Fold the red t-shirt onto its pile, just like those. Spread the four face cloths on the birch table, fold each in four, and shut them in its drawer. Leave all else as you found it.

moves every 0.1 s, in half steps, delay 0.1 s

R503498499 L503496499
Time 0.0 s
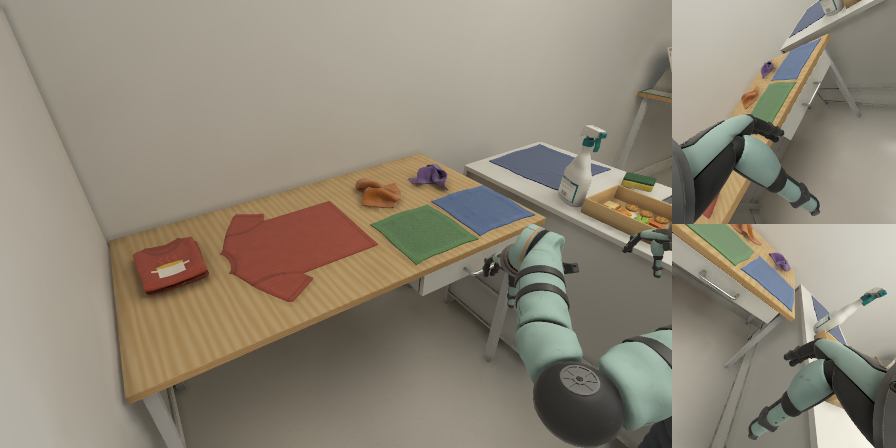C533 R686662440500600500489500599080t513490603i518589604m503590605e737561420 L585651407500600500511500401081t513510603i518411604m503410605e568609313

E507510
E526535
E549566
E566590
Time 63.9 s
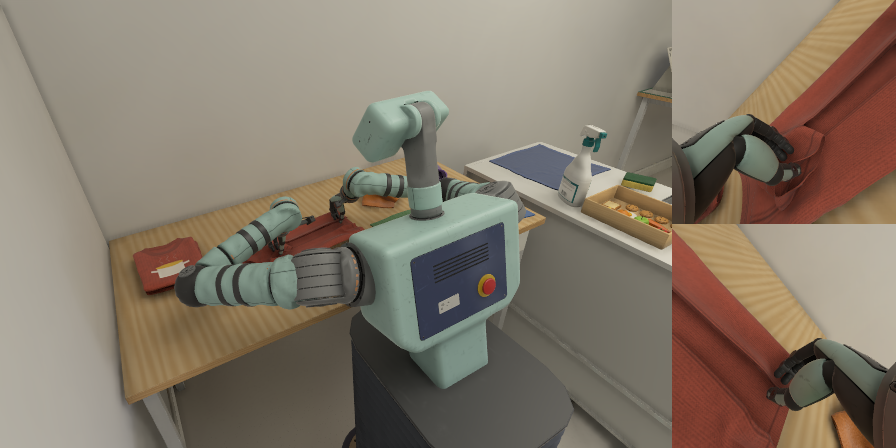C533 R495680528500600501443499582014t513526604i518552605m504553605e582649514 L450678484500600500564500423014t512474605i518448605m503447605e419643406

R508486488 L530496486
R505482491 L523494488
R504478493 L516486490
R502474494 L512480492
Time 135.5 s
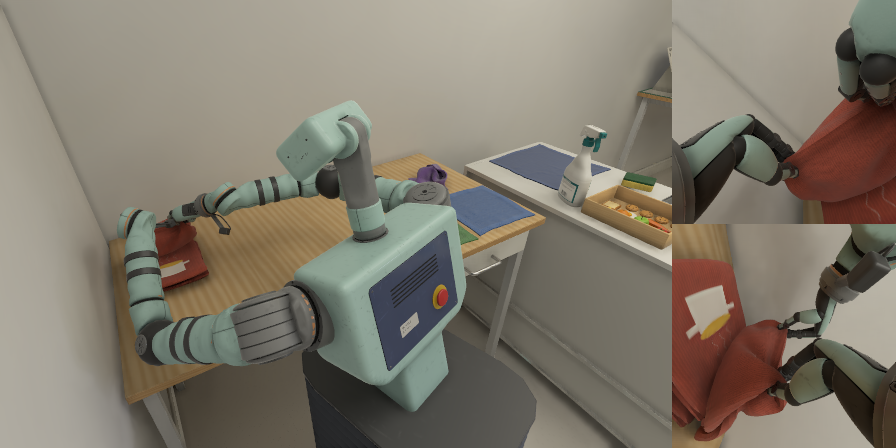C533 R381650485451565559414474457001t514530605i518543606m507544606e493625490 L354651470473590535564544436002t509474605i518461605m503457607e406657380

hold
R507504492500500496500 L507504492496500497500
R512512483499500494500 L512512483493500494500
R514516478498500492500 L514516478491500495500
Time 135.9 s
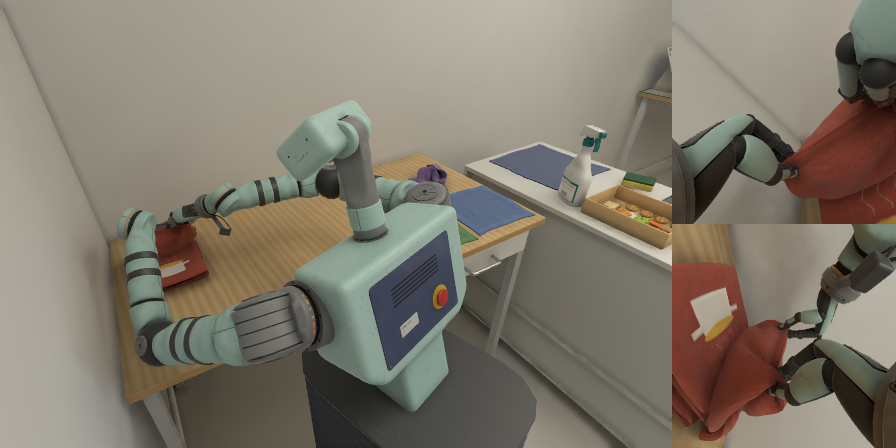C533 R381652484453566559413475457001t514530605i518543606m507544606e493625490 L355653469475591533564541436002t509474605i518461605m503457607e406657379

R517520474498498490500 L516518477490502494500
R517522470497498488500e495498494 L518522474489502492500
R519522469497498488500 L519522471487500491500
R520522468497498488500 L519520469487502491500
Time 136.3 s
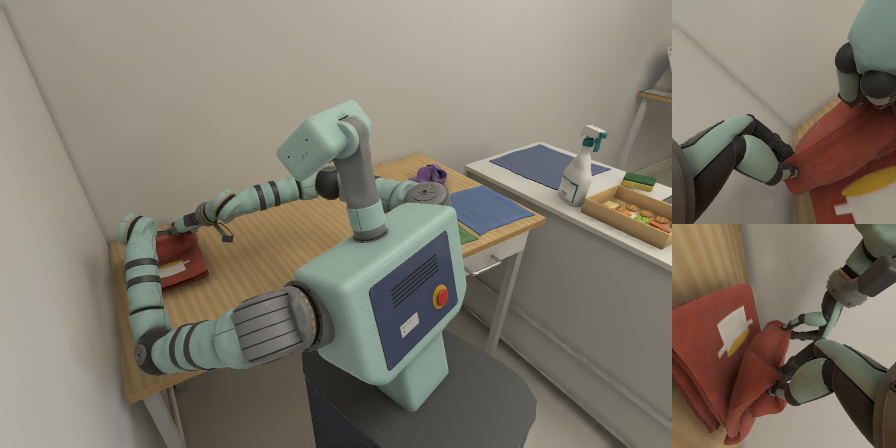C533 R384657478457570557412481457001t514530605i518543606m507544605e493625489 L358658463480594527566533432002t509474605i518461604m503458607e406660376

R522522467497500488500 L520520468488502493500
R521520466495500489500 L520520468489502492500
R521518466496498491500 L520518468489502492500
R522516467496498491500 L520514468489502492500
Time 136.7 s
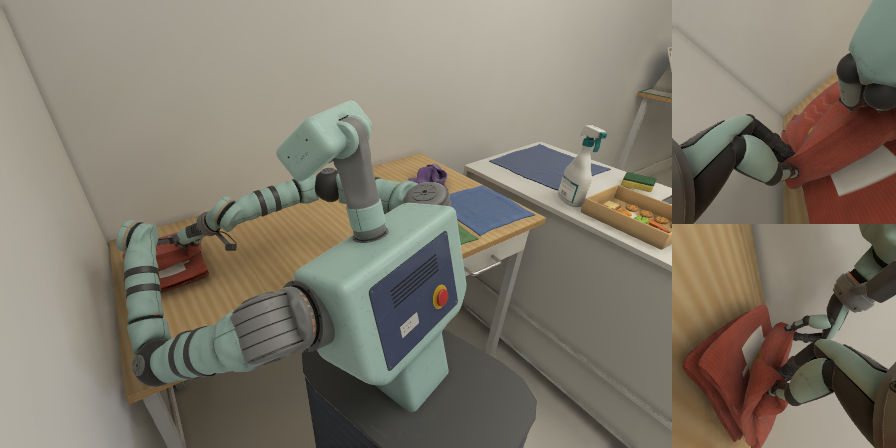C533 R388663470463575554411487456001t514530605i518543606m507544605e492626489 L362663456486597518567523429002t509474605i518461604m503458607e406662371

R521514470494498492500 L519514469489502492500
R519512471494498492500 L518510472490502494500
R518510472497498493500 L517508474491502495500m502515491
R517508474497498495500 L514506478494504496500
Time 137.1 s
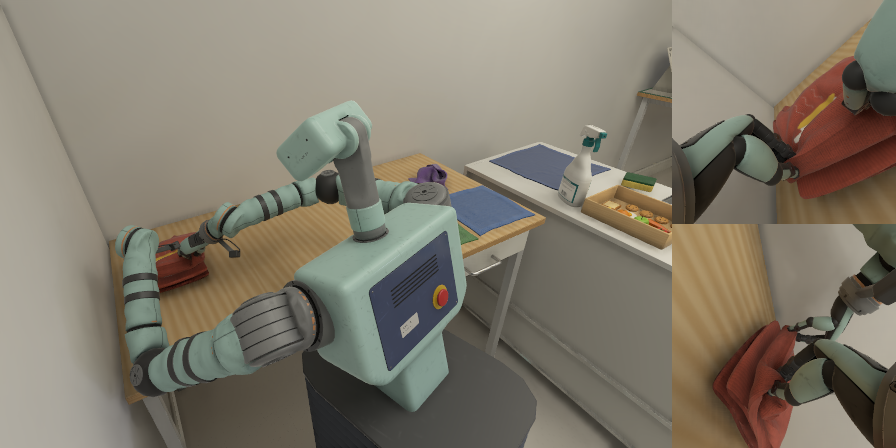C533 R392667464467579551411491456001t514530605i518543606m507544605e492628488 L366667449492599512567514427002t509475605i518462604m503458607e406664367

R514506482496500497500 L512506483494504496500
R509500491 L508502489
R505498497499500498500
hold
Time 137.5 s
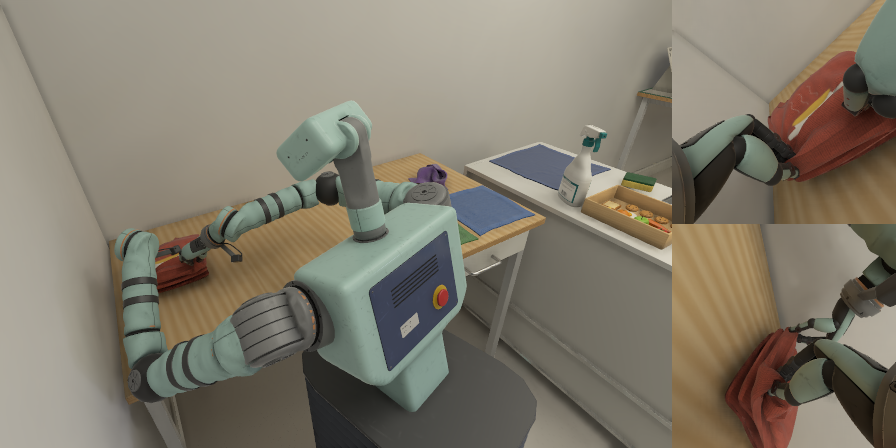C533 R394668460468581549411492455001t514530605i518543606m507544605e492629488 L368668446494599508565511425002t509475605i518462604m503458607e406664364

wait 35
Ri497476487 Lt508461481
R504496500t502530484i497479489m497491494 L504496498t507465484i497516490m502511493
Rt500512494i499498498m496503499 L505496496t505482494i500500499m501497498
R506496499t499492499i500516500m497516500 Lt504502499i500484502m501485499
R507496501t499485500i500518500m499517500 L505496496t504509500i500480502m501482500
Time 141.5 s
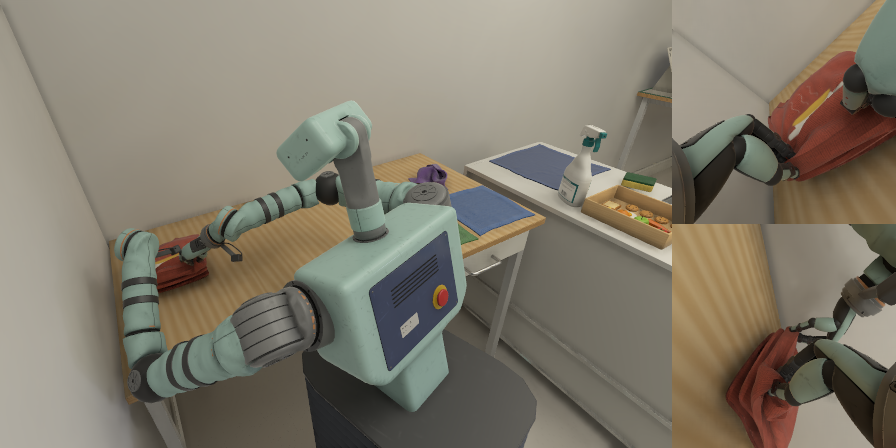C533 R394668460468581549411492455002t514530604i518544606m506545605e492628488 L368668446494599508565511425003t509475605i518461604m502458606e406664364

Rt499481501i500520498m499518500 Lt503512500i499480500m501483499
R505496502t499488501i500512499m499509500 L504494498t501510500i499482498m501490499
Rt500495500i500504499 L505494497t500504500i499486498m500496500
R505494502t500499500 L505494496i500497500
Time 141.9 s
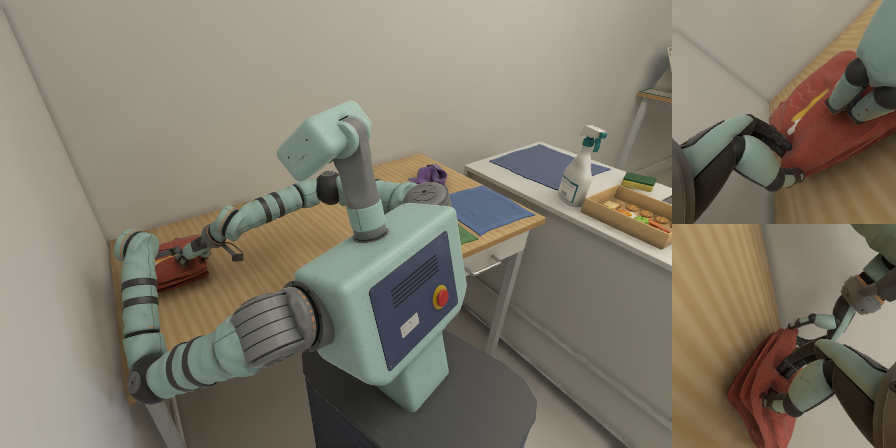C533 R395668461468581549411492455036t513515605i518564605m504564605e492628488 L368668445494599508565510425032t513483605i518439605m503438605e406664364

Rt500501500 L505496496t500499500i500503501m500501500
R506494499 L505494497i500506501m500501500
R511484495m500499500 L509488496499498498500
R517474490499498503500e503484507 L513480494496498497500
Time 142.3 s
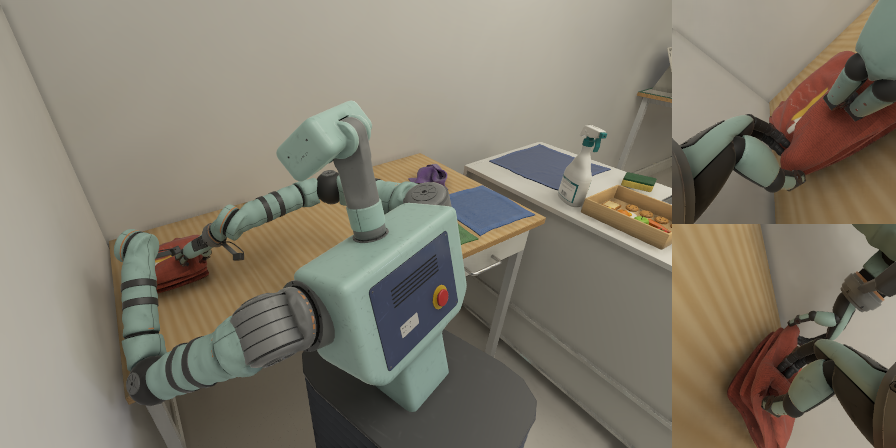C533 R396668461468581549411492455037t513515605i518564605m503564605e493628489 L368668444494599508565510425034t513483604i517436605m503438605e406664363

R523468487 L514474496
R528466489498500501500 L515470499496500497500
R534466493497502499500 L517468503
R539464495496504500500 L517466508
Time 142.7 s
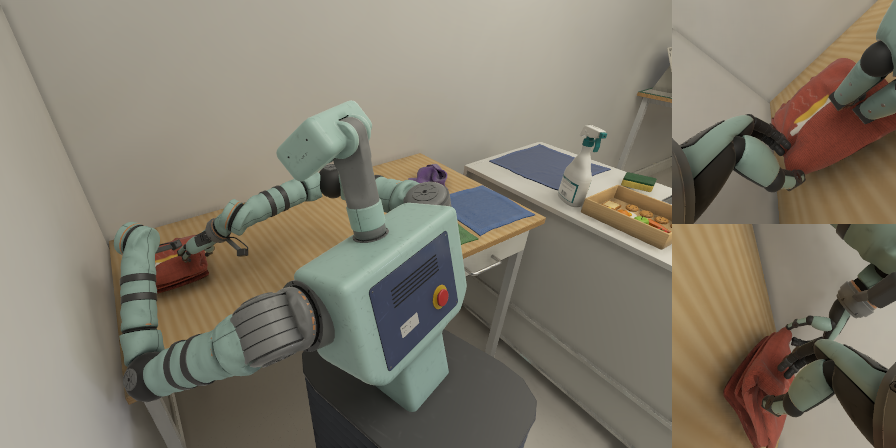C533 R400662458467581549411491455036t513515605i518564605m503563605e494624492 L371663444496600506566507425032t513483604i517438605m503438605e405662364

R545466496494506501500 L516466510
R549470501491508500500 L515468513
R551474505491510500500 L515470517
R551478509491510500500 L516472519
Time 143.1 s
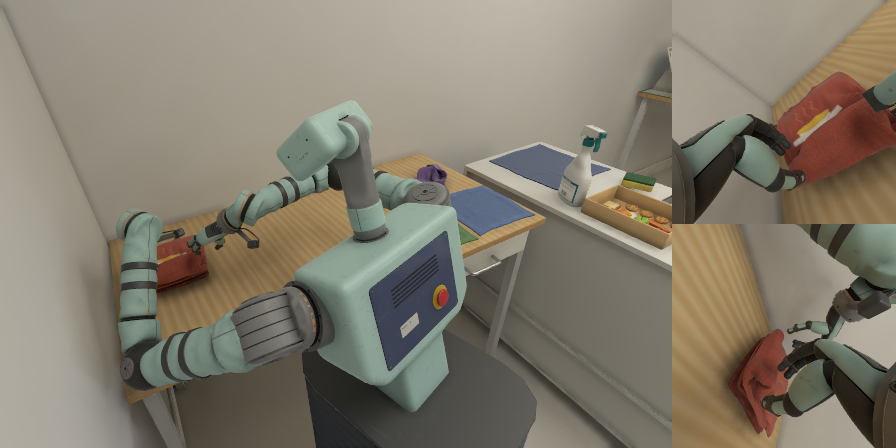C533 R409655458469583546410489459036t513515605i518564605m503563605e499621497 L374657446496600505566507425032t513483604i517438605m503438605e403658367

R546484509490508498500 L512476516
R537488509491508500500 L510480515
R523492507 L507486510
hold
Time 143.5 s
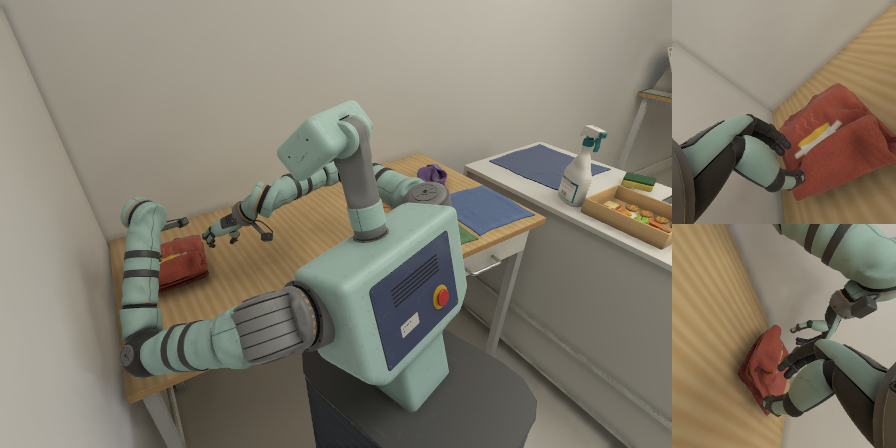C533 R419652460471586542407486466036t513515605i518564605m503563605e505619502 L376652450496600505566507425032t513483604i517438605m503438605e402655372

hold
hold
hold
R511494499497502499500 L498496514t500498500i500502500m500503500
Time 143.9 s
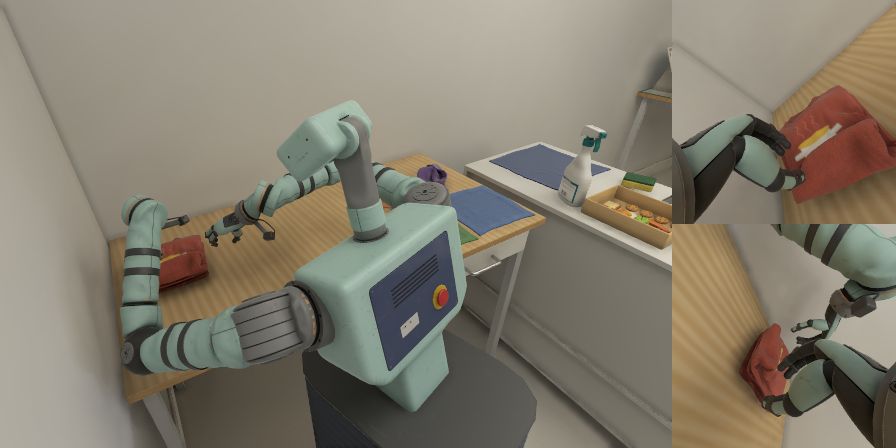C533 R420652460472586542407486467036t513515605i518564605m503563605e506619502 L376652450496600506566507425032t513483604i517438605m503438605e402654372

R518492500496504500500 L490498529500498500500t500496500i500505500m500505500
R522492500496506500500 L487498537m500505500
R525492501496506500500 L485500543501498502500t500496500i500505500m500505500
R527492501494506501500 L484502545501496502500t500496500i500505500m500505500
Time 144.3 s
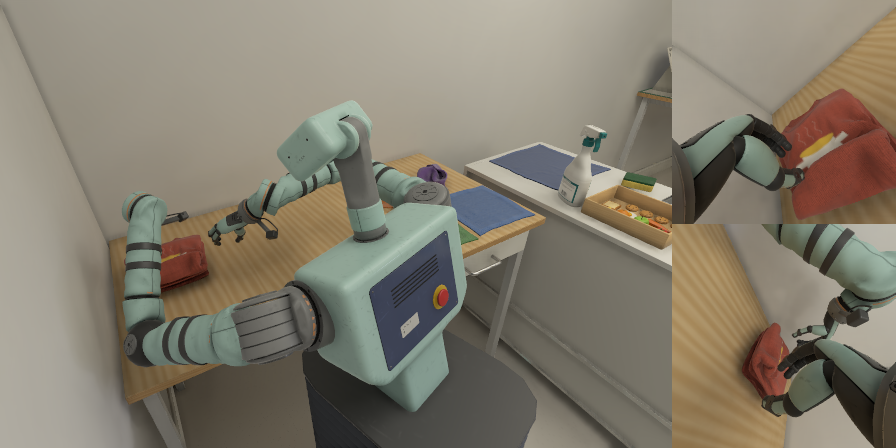C533 R423651460473587540406485470036t513515605i518564605m503563605e507619503 L374652456496600505567506426026t513480604i517442605m503442605e403653377

R529492502493506499500 L484502545t500496500
R532490502493508499500 L482504546t500496500
R532490502493508499500 L482506546t500493498i500505499m500503499
R532492502493508499500 L482512546500498500500t500499500i501501500m500501500
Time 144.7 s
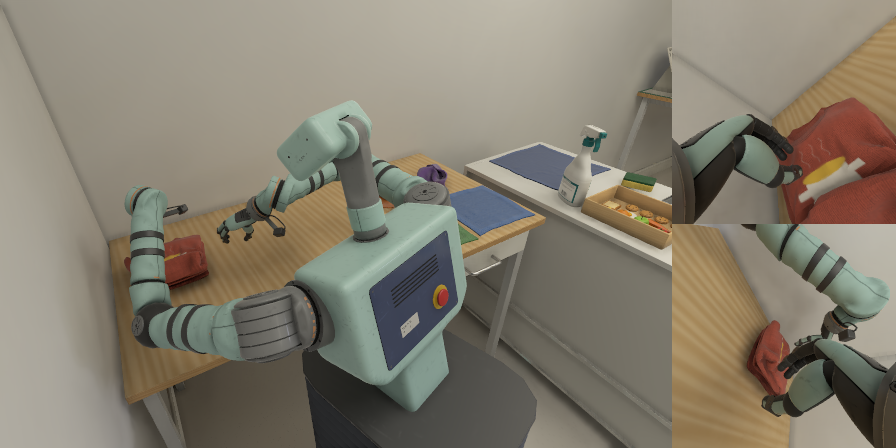C533 R429650460475589537404484475036t513515605i518564605m503563605e511617506 L369653466496600505568506427017t513476605i517447605m503447605e404649386

R535492503493508499500 L482516546497498499500t500494498i500504499m500502499
R536492505493508499500 L482522546496500497500t501487496i500508497m500504498
R536492505493510499500 L485526543494500496500t500501500i500498500m500499500
R533494504493510499500 L489526532t499505502i500496501
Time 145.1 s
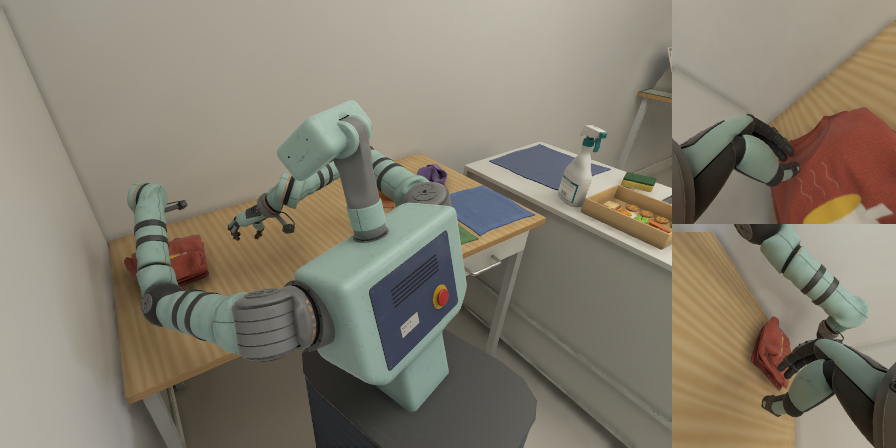C533 R436649461478592534403483482036t513515605i518564605m503563605e516616508 L365658477498600503569503427007t513469603i517451604m503449604e407643395

R529494504494508501500 L492526520497500499500t499508503
R525496501496506500500 L496524511
R521496501496506500500 L499520503
R517496499496506500500 L502518499
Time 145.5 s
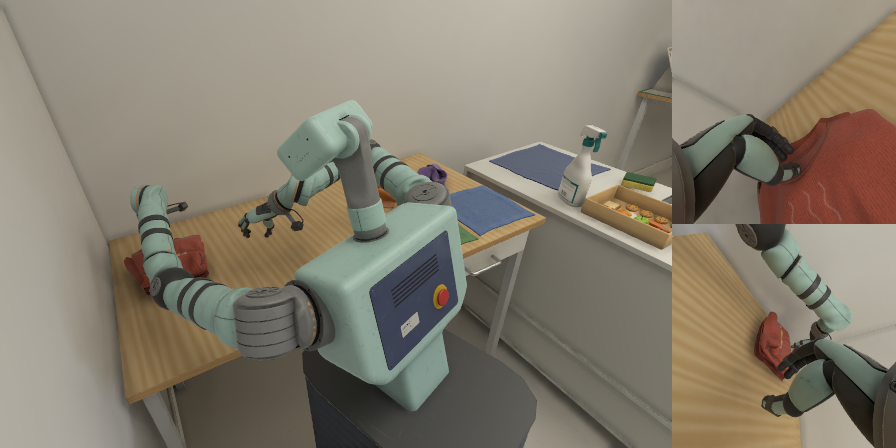C533 R443648463480593530402482490036t513515605i518564605m503563605e521614510 L362665482500600499569500427014t513474605i518448605m503447605e410640401

R517496499497504499500 L502516499
R515496499497504499500 L502514499
R511498499498504501500 L504510498
R508498498498504501500 L503508496
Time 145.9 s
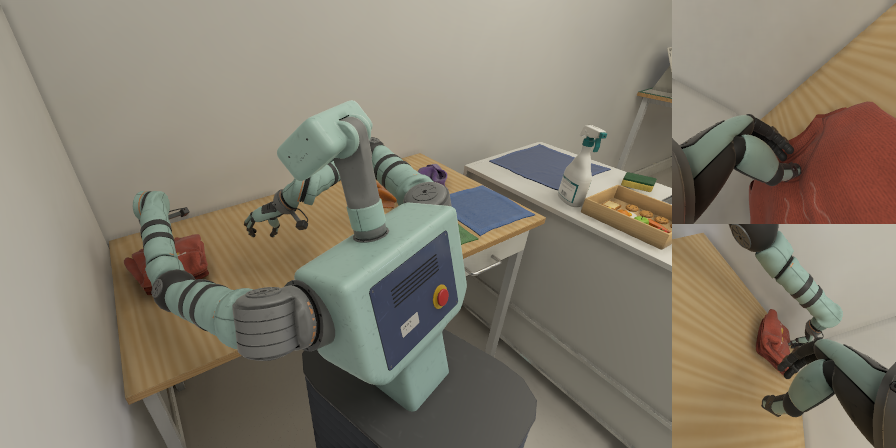C533 R446648463481594529402482493036t513515605i518564605m503563605e522614511 L362669483500600500569500427014t513474605i517448605m503447605e410641401

R508498498 L503508496
hold
hold
hold
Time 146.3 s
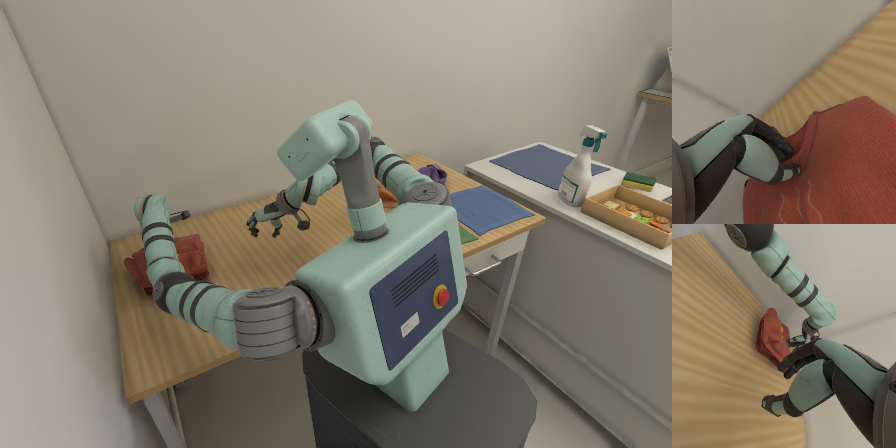C533 R447648463481594528402482495036t513515605i518564605m503563605e523614511 L362671483500600500569500427014t513474605i517448605m503447605e410643401

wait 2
R501496497
R500496496
Lt500501499
hold
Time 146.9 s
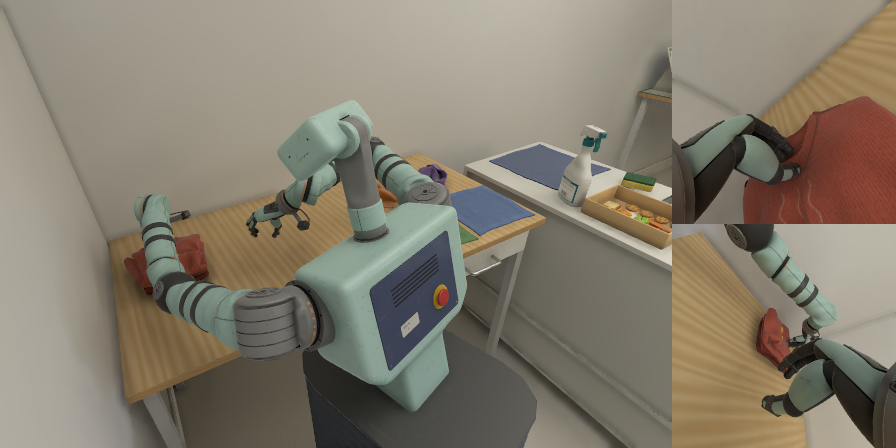C533 R447648462481594528402482495036t513515605i518564605m503563605e522613511 L362671483500600500569500427013t513473605i517448605m503447605e410642401

hold
Lt500501500
L501498497t501497500i500502500m500501500
L500500500t501489497i500507498m500503499
L501500502t502482494i500512496m500506498
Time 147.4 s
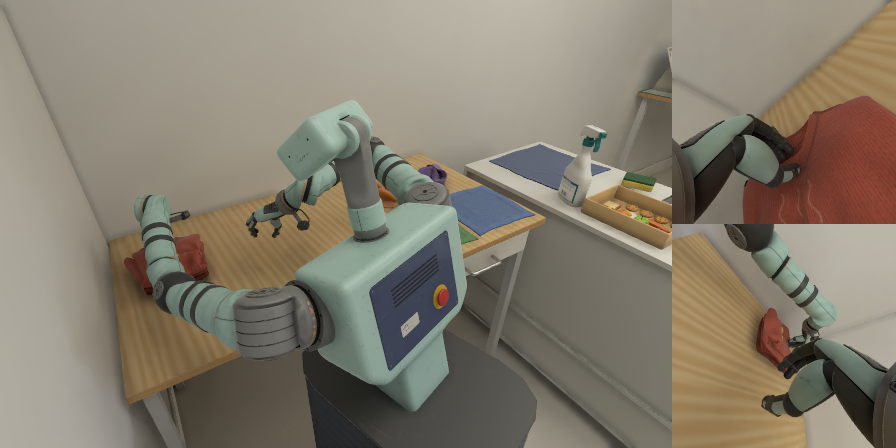C533 R447648462481594528402482495036t513515605i518564605m503563605e522613511 L362671483500600500569500427012t513473604i517448605m503448605e410642401

L499500503
L497500504t501494498i500504499m500503499
L500498504t500502501i499500500m500500501
L500496504t500504502i499499500m500499501
